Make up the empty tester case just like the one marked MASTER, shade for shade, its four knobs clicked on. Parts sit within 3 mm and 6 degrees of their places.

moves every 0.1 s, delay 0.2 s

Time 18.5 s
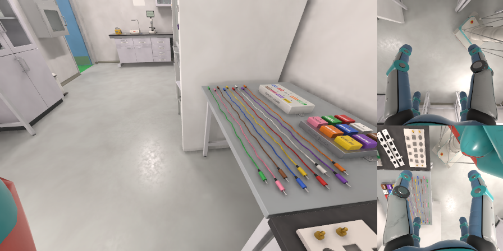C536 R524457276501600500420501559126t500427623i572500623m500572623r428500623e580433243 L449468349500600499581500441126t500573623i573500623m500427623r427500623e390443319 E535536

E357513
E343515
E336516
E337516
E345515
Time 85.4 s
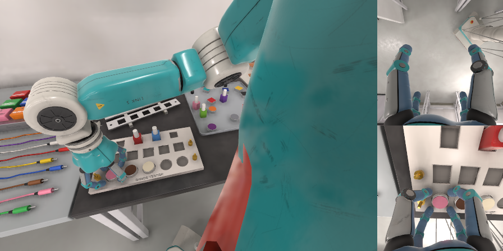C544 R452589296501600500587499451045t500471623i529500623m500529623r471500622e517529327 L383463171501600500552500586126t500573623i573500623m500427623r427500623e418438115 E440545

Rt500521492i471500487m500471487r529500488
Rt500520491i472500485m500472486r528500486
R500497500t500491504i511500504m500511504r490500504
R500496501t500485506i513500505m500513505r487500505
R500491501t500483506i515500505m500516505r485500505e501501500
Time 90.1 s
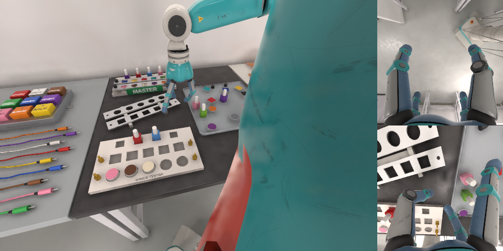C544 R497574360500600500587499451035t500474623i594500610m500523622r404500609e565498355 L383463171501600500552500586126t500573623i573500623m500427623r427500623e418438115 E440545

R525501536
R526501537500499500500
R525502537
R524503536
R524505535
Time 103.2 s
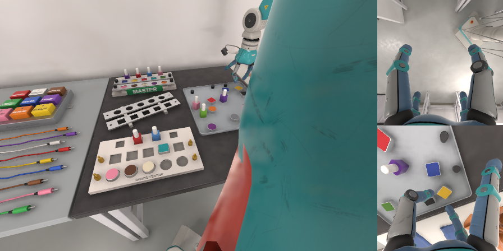C544 R561580400500600500585500553036t500476623i595500610m500525623r404500608e585476353 L383463171501600500552500586126t500573623i573500623m500427623r427500623e418438115 E440545

R500502500
hold
R500499500
hold
hold
R500502500500501500500t500498500m500502500
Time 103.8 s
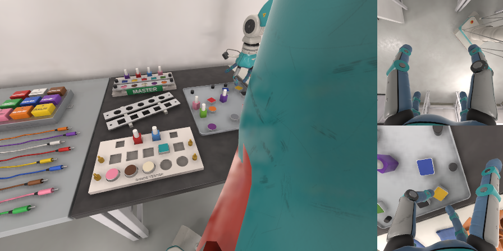C544 R563583402500600500585500553036t500476623i595500610m500525623r404500608e584481352 L383463171501600500552500586126t500573623i573500623m500427623r427500623e418438115 E440545

R500505500
R500509500500501500500t500498500
R500511500
R500511500
R500509500
R500506500
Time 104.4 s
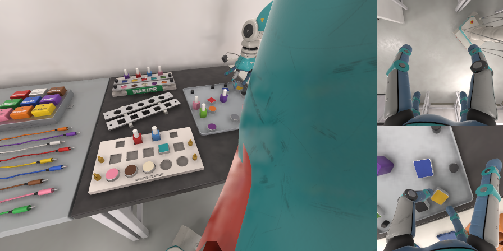C544 R563587402500600500585500552040t500473623i595500610m500526623r404500608e583485352 L383463171501600500552500586126t500573623i573500623m500427623r427500623e418438115 E440545

R500504499
R501501500
R501499500
hold
hold
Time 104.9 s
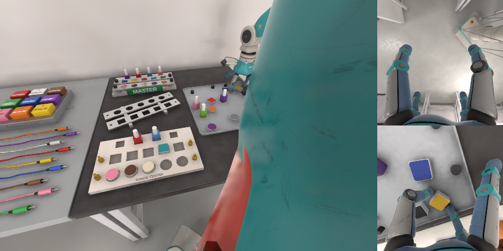C544 R563591402500600500585500552040t500473623i595500610m500527623r404500608e582488352 L383463171501600500552500586126t500573623i573500623m500427623r427500623e418438115 E440545

Rt500504500m500496500
Rt500505500m500495500
Rt500505500m500495500
Rt500505500m500495500
Rt500505500m500495500
Rt500503500m500495500
Rt500507496i500500499m500489495r502500502
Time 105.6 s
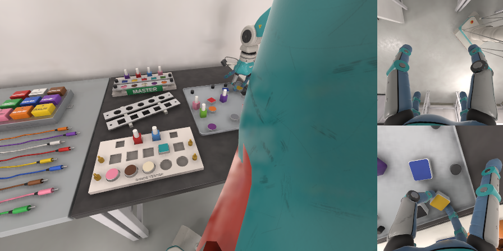C544 R563591402500600500585500552029t500479623i595500610m500522623r404500608e582488352 L383463171501600500552500586126t500573623i573500623m500427623r427500623e418438115 E440545

Rt500514492i498500502m500479488r504500503
Rt500520488i495500504m500471481r505500504
R500496500i495500504m500473483r505500504
R500491499t500520489i494500504r505500504
R500485499i495500504r505500504
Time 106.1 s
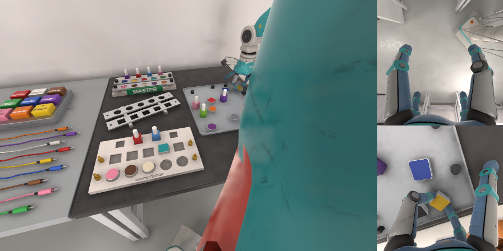C544 R563591402500600500585500552024t500481623i592500612m500519623r407500611e582488352 L383463171501600500552500586126t500573623i573500623m500427623r427500623e418438115 E440545

R499480498i495500504r506500504
R494474494500501500500i495500503r506500504
R488471487500502500500i498500501r506500504
R477473478500503500500r506500503
R468478469500505500500r506500503
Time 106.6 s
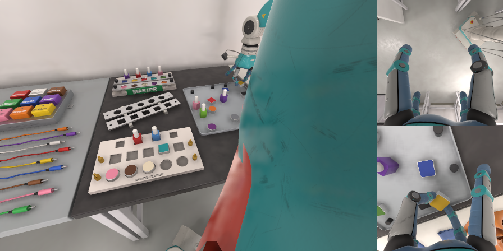C544 R561582401500600500586500552024t500481622i584500618m500519622r414500616e584479352 L383463171501600500552500586126t500573623i573500623m500427623r427500623e418438115 E440545

R463484465500506500500r506500503
R463490464499505500500
R463493463499505500500
R462494464500506500500
R461496464500506500500
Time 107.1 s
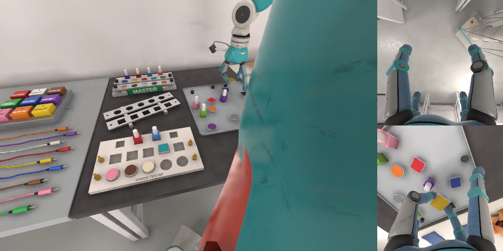C544 R544572385500600500590500544024t500481622i580500620m500519622r423500621e583466354 L383463171501600500552500586126t500573623i573500623m500427623r427500623e418438115 E440545

R461497464500506500500
R461497463500506500500
R462498463499506500500
R462499464499506500500
R462499464500506500500
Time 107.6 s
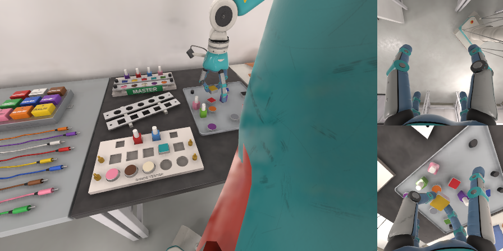C544 R522571366500600500594500535024t500481622i580500620m500519622r424500621e579473356 L383463171501600500552500586126t500573623i573500623m500427623r427500623e418438115 E440545

R461499464500506501500
R461500464500506501500
R462501464500505500500
R462501464500505500500
R461501464500506500500
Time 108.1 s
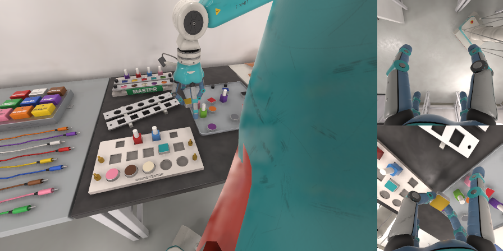C544 R500571346500600500597500524024t500481622i580500620m500519622r424500621e567492357 L383463171501600500552500586126t500573623i573500623m500427623r427500623e418438115 E440545

R461502464500506500500
R461504464500506500500
R462505464500505500500
R462508464500505500500
R464511466500505501500
